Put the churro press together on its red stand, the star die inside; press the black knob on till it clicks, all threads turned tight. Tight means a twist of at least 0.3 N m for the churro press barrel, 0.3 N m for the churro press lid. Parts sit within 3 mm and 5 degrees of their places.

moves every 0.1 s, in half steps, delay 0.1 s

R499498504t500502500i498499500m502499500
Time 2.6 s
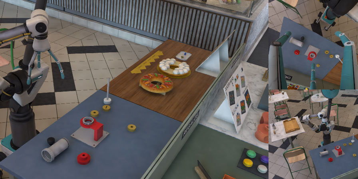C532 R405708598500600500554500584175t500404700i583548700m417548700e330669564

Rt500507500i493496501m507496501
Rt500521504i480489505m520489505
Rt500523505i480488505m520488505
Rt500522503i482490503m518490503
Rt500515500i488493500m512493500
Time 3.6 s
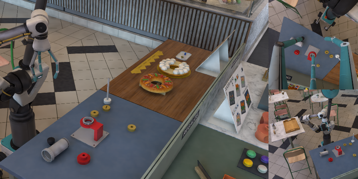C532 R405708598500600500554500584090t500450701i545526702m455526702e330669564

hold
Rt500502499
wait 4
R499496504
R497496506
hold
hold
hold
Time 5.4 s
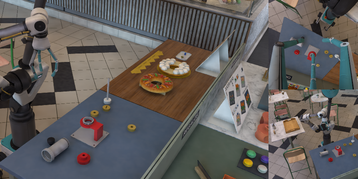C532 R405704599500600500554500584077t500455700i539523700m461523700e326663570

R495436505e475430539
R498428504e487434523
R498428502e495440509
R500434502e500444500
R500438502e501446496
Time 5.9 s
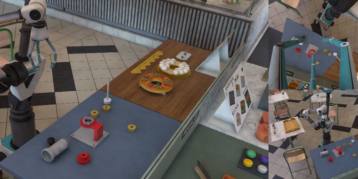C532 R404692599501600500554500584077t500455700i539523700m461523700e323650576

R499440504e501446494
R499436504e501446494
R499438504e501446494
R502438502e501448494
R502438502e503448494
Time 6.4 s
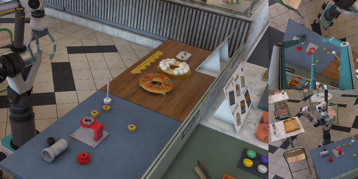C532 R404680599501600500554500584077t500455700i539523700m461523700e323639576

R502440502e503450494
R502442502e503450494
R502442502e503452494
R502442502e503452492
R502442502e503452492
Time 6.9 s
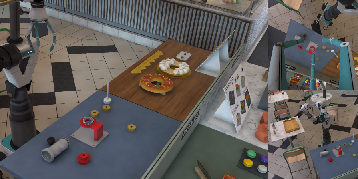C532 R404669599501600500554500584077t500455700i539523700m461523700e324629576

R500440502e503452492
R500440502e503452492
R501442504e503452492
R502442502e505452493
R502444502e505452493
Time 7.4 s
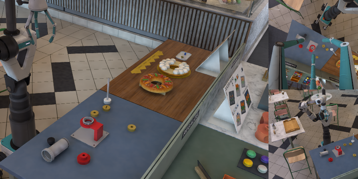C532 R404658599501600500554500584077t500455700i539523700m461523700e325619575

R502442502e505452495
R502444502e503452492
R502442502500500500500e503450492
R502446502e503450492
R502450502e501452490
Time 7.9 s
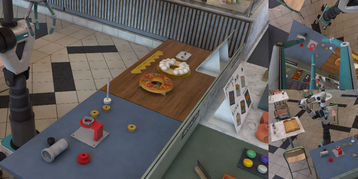C532 R405647598501600500554500584077t500455700i539523700m461523700e326609575

R502462502e501460490
R502472502e501472490
hold
R499492504500500500500
R499494504
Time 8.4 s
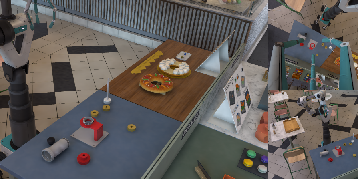C532 R405641598500600500554500584077t500455700i539523700m461523700e326603574

hold
hold
hold
hold
B505502506
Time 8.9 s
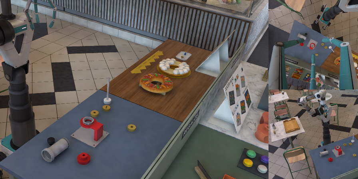C532 R405641598500600500553500584077t500455700i539523700m461523700e326603574

B516508520
B530516537
B541522550
B545525554
B541522549
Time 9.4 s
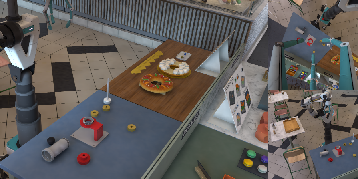C532 R433641606500600500542500591077t500455700i539523700m461523700e359602573

B530516537
B515507519
hold
hold
hold
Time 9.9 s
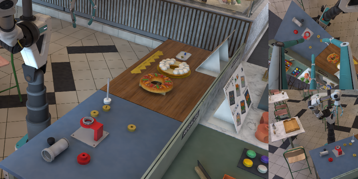C532 R446641613501600500536500593077t500455700i539523700m461523700e373603572

hold
R507500507500500502500
hold
hold
R499498508
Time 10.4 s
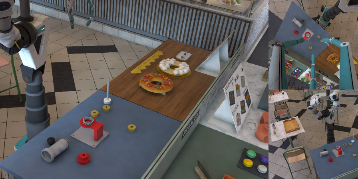C532 R446641612500600500536500593077t500455700i539523700m461523700e374603573

hold
hold
hold
hold
hold
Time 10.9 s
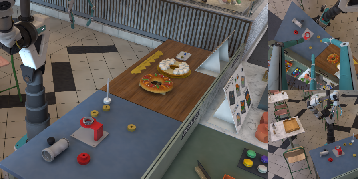C532 R446641612500600500536500593077t500455700i539523700m461523700e374603572

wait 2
R496496499500500498500
R493492495502498496500
R489488489505496495500e476508483
R484484482507494493500e466508479
R481482475509492491500e455510476
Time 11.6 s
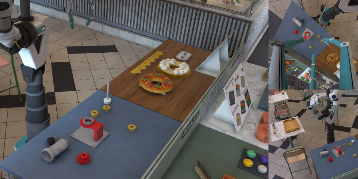C532 R445640610502600502534497594077t500455700i539523700m461523700e371604571

R476478469510490487500e445516471
R470476464512488483500e438520466
R465472457514486482500e428526460
R462472453517484478500e423532458
R458472450517482476500e417540455
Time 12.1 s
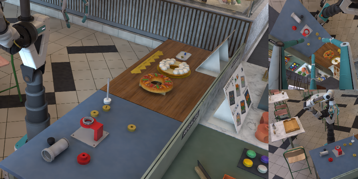C532 R440635602514598513525484596077t500455700i539523700m461523700e359607565

R454472448518480472500e411550452
R453472445518478468500e408558450
R449474443519474464500e406570447
R450480437519472460500e406582447
R450490431518470458500e410594446
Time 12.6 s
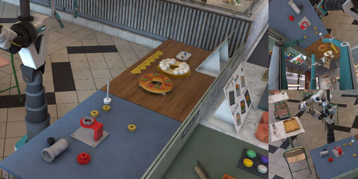C532 R433631593530592527506470595077t500455700i539523700m461523700e342617556

R454504421514470457500e416606445
R461520414510468455500e425618444
R469536409506468454500e435630445
R479552411502466454500e449642445
R489564416498464451500e467650447
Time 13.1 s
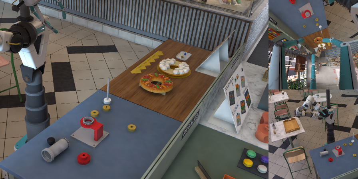C532 R426635575550576543473467590077t500455700i539523700m461523700e327639546

R501574428497462449500e480658451
R516582442495460449500e498664455
R531586462491456446500e517664460
R547586482489452444500e541666465
R562582506485448442500e564666470
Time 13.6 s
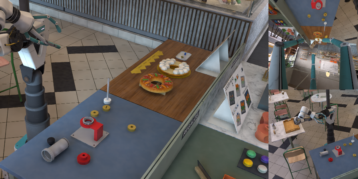C532 R430648565559560554443483581077t500455700i539523700m461523700e326669538

R577576528484446439500e590658475
R592570550484446439500e609650484
R611570563487450444500e630638493
R633580564495456459500e645618501
R652596558502466482500e650598509
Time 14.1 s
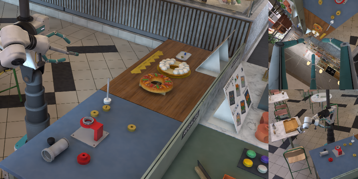C532 R448662573557543570419516556077t500455700i539523700m461523700e347696534

R664612556508476503500e649572517
R665624564506482517500e644550523
R661630579503484525500e640532528
R653632598496482528500e639516532
R643630611488482529500e639500536
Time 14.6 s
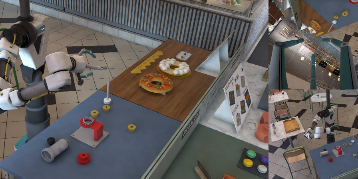C532 R481689588540545580409505542077t500455700i539523700m461523700e377707538

R631628622482480528500e638488542
R617624626474480527500e633476548
R601620626469480524500e627466551
R588616618463482521500e620458554
R575610609459482519500e612452557
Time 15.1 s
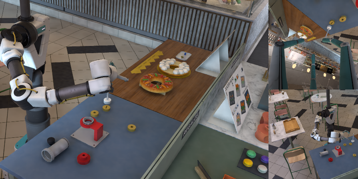C532 R500712609521561576405496530077t500455700i539523700m461523700e403702547

R565604593455484518500e605446560
R556596578454484516500e597440561
R549590561450486514500e589436562
R543580544450488510500e579436561
R539570527449488507500e569438561
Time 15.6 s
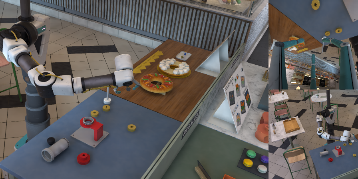C532 R512734623504585553402492520077t500455700i539523700m461523700e423691559

R535558513451490506500e559438558
R532548500451492504500e555438558
R530538490453494502500e549442555
R528526484456494500500e540446552
R525518479460496499500e536450547
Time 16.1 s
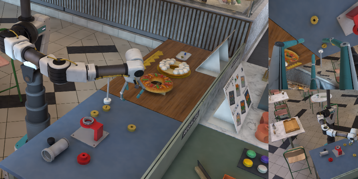C532 R517744620500596527402495517077t500455700i539523700m461523700e433679570

R523510477464496499500e529456544
R521506475466498498500e525460540
R517500476472498498500e518468533
R515498480476498499500e516472530
R510496483482498500500
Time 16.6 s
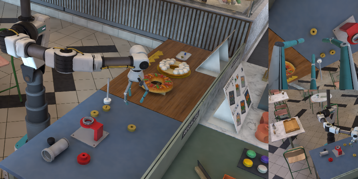C532 R521746614500600506401498516077t500455700i539523700m461523700e438672577

R510496487486498498500
R505496493
hold
R500496502498500500500
hold
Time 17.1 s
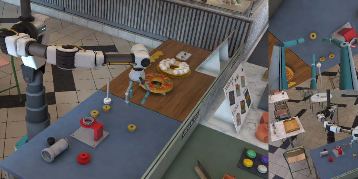C532 R523746611500600501401500515077t500455700i539523700m461523700e439670579

hold
hold
hold
R498512502
R498532502500496500500t500508499i490494499m510494499
R498566502500486500500t500502500i498499500m502499500
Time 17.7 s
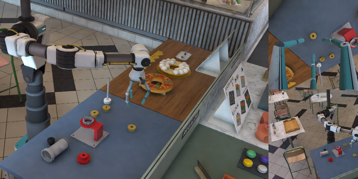C532 R523747611500600500401500515073t500457699i537521699m463521699e439670579

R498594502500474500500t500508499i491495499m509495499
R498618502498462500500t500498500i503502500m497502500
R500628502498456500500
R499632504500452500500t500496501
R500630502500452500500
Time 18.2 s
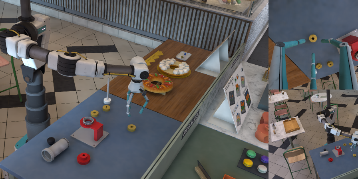C532 R523768611499600500400499492070t500458699i536521699m464521699e440682581

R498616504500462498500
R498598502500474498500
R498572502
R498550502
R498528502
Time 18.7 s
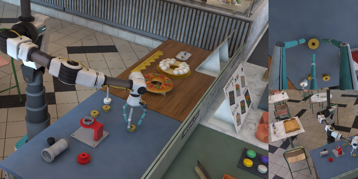C532 R523788611500600500403500475071t500458700i536521699m464521699e441692583

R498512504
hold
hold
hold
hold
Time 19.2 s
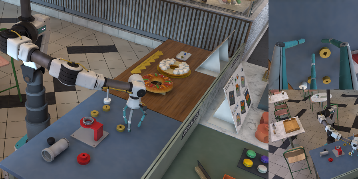C532 R523789611500600500403500474071t500458700i536521699m464521699e441693583

hold
R498484502
R498468502500498500500
R490440501500488500500
R476422499500478500500
R450420494500466500500
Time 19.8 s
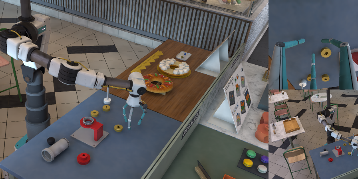C532 R522783611500600500405500470071t500458700i536521699m464521699e440689581

R427438490500460500500
R423488490500458500500
R433536491500460500500
R456564496500468502500
R476570499500478502500
